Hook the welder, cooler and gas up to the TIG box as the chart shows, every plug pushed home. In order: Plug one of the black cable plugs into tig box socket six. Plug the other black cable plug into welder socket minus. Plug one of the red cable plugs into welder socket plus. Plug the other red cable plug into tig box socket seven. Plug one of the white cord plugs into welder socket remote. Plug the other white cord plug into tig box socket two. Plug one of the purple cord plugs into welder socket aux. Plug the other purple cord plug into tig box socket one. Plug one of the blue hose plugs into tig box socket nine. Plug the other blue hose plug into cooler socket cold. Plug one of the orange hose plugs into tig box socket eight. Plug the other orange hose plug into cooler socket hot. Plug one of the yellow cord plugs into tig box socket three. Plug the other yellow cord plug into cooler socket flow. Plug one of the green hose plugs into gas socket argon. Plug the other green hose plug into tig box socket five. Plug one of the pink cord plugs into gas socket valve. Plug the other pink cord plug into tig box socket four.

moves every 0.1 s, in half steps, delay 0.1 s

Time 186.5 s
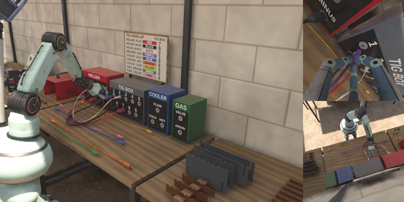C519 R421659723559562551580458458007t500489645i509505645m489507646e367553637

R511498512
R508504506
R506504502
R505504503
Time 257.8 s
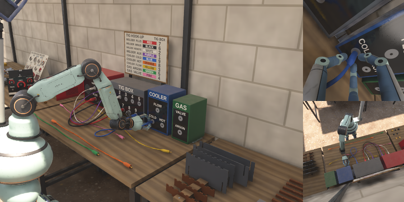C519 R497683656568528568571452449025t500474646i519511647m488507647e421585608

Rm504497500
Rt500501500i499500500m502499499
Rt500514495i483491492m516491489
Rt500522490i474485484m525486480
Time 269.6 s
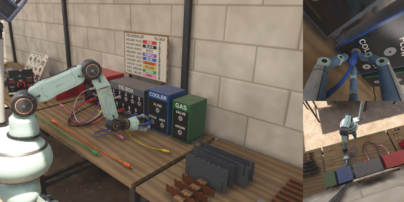C519 R496684657578523559562452438032t500476647i521512646m480512647e420586614

Rt500506500i496498500m504497500
Rt500506500i496497500m505497500
Rt500506500i496497500m505498500
Rt500500499i496497500m505498500
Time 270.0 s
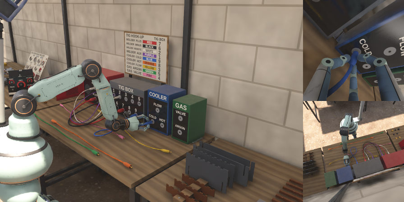C519 R495684657577523559562451438019t500483647i516509647m485509647e420586614

Ri496498500m501500500
Rt500509496i492496496m509495495
Rt500524489i477487484m524486483
R500500500500498500500t500529484i470483476m531482475
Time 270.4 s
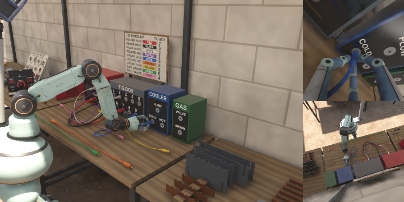C519 R495684657578523559562451438015t500484646i514508647m487508647e420586614

R502498497499492502500
R506498495498488503500m530481475
R511498495497484505500t500527483i470481475m531480473
R511498498497484505500t500530480i467480470m534478469
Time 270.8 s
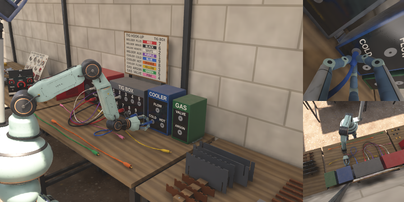C519 R496683657573525564566452443012t500487646i513508646m488508646e421586612

R510498502t500532477i464478466m537477464
R508500506t500534476i463477464m538476462
Rt500534475
R507502505
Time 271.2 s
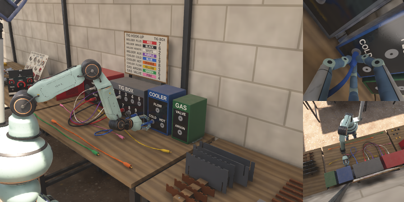C519 R497683656569527567570452447012t500487646i512508645m488507646e421585609

hold
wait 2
R509502509
R511504512
R515506518
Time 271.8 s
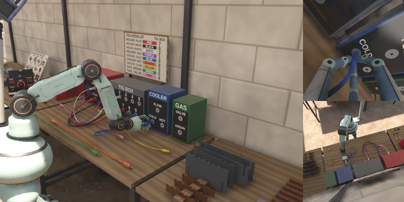C519 R497683657569527567570452447012t500487646i512508645m488507646e421586609

R519506521
R523504523
R524504524
hold
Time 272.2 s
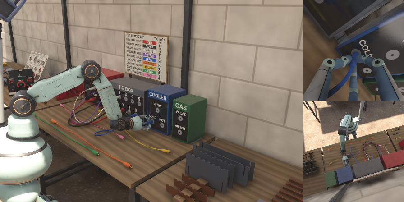C519 R498683658569526567570452447012t500487646i512508645m487507646e422587610

R519508518
hold
R519506521
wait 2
R519506521497498500500
hold
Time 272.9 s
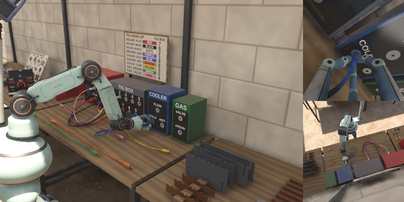C519 R498683658569526567570452447012t500487646i512508645m487507646e422587610

R519506521499500502500
hold
R519506518
R510502510
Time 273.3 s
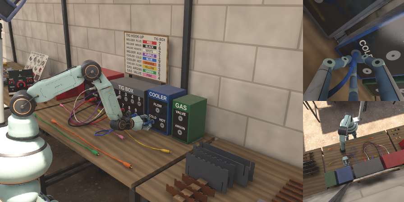C519 R498683658569527567570452447012t500487646i512508645m487507646e422587610

R502500504t500527483i470482476m532482474
R502500501t500510496i488493494m512493494
R502500501t500499500i501500500m499500500
Rt500497500i502501500m497501500
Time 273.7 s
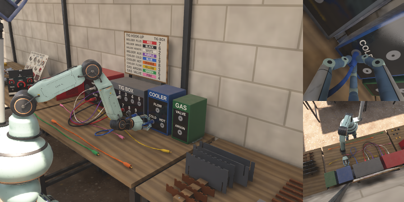C519 R498683658569527568570452448013t500487646i512508645m487508646e422586609

R502500504t500495499i504502499m496502499
Rt500490499i509505500m492504499
Rt500490500i511506501m492504500
Rt500494501i506503502m495503501
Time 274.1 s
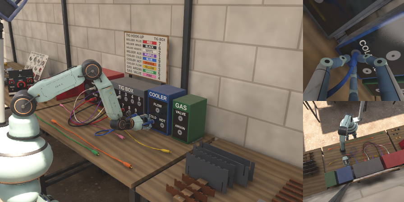C519 R498683658569527567570452448023t500481646i517510645m483510646e421586610

Ri502500501
R498500499
R496498495i499499500
R481490482
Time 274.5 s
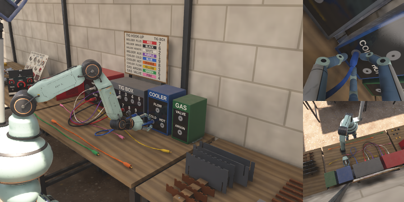C519 R498683658569527567570452448036t500474647i523513646m478513647e421586610

R461482468
R433472455499494502500
R409468455496486502500
R391474477495476504500
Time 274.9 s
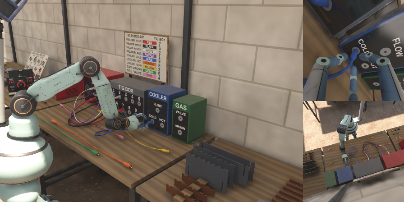C519 R489680651567528568571452449035t500474647i522513646m478513647e419579606

R384484501494466505500t500501500m501500500
R381492516493460507500t500505498i495497498m506497498
R383494523491458506500t500501500i499500500m501500500
R381496526489456505500
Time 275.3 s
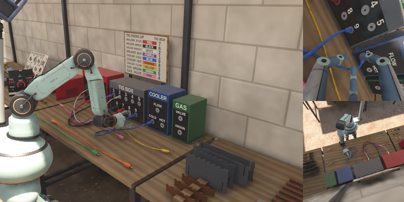C519 R464676650550534580582453468033t500476647i522512646m479512646e414569602

R384498526489456505500i501501501m498501501
R381496526489456505500
R383496527489458505500
R380498528488456504500
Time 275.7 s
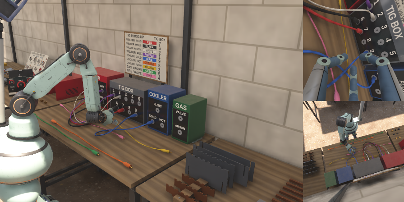C519 R438675656523542588589454499032t500476647i521512646m479512647e409563603

R383498527487456501500
R383496527488458499500
R383496527487458501500
R383498527488456499500
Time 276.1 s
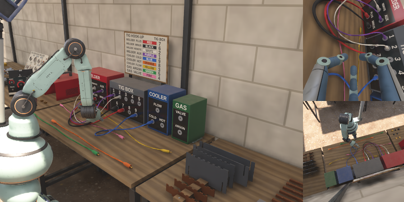C519 R411675662495550586584456530032t500476647i521512646m479512647e401557608

R383498527488456499500
R383498527490458498500
R384498526491458496500
R383498527489458495500
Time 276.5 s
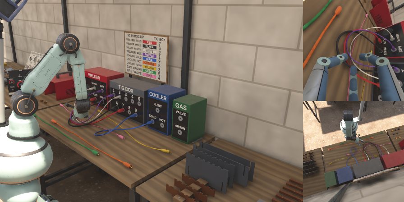C519 R385674668470558576570459559032t500476647i521512646m479512647e391552615

R386502530489460495500
R386512532491462496500
R396522532493466495500
R427530527495478497500
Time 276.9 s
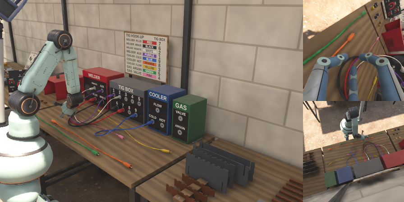C519 R358675675452565559547462580032t500476647i521512646m479512647e378549624

R458530522498490499500
R483518510
hold
R502500501500500500500
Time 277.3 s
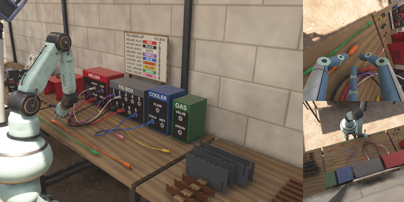C519 R347681679447567553537463585032t500476647i521512646m479512647e375553633

hold
hold
hold
R489504512
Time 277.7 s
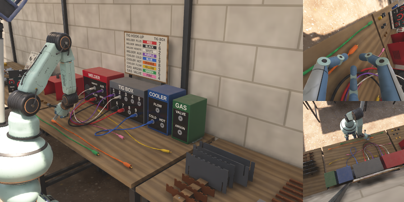C519 R347681679447567552537463585032t500476647i521512646m479512647e375553633

R475510524500502500500
R465520536
R462530540500502500500
R471540531
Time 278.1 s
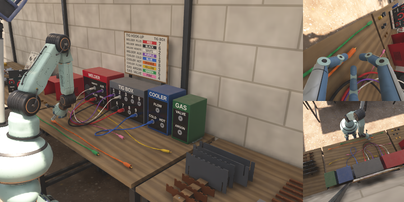C519 R341684685448567553538463585032t500476647i521512646m479512647e372555637

R481542521
R492534511
R498524503
R500514500
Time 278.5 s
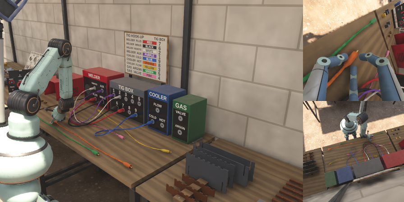C519 R337692689448567553539463585032t500476647i521512646m479512647e371563646

R500504500
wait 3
R500504500
R500506500
R502506501
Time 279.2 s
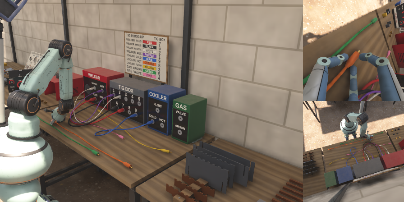C519 R337694689448567553539463584032t500477646i521512646m479512647e371565647

Rt500498500
Rt500497501
hold
Rt500496501
hold
Rt500503501i495497500m504497500
R498508503t500502500i497498499m503498499
R495512507t500507498i489493495m511493495
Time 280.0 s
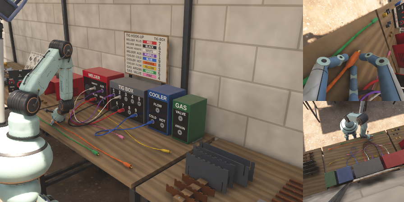C519 R337694689448567553539463584030t500478646i520512647m480512646e372565648

Rt500513495i481489490m518488490
R499508504501502498500t500513494i481489489m519488489
Ri486492492m517488490
R500508503t500511495m516488490
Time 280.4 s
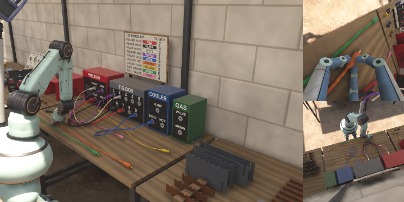C519 R337695690448566554539463584015t500484644i512507643m487510644e371566648

hold
hold
R500498503
R502484501
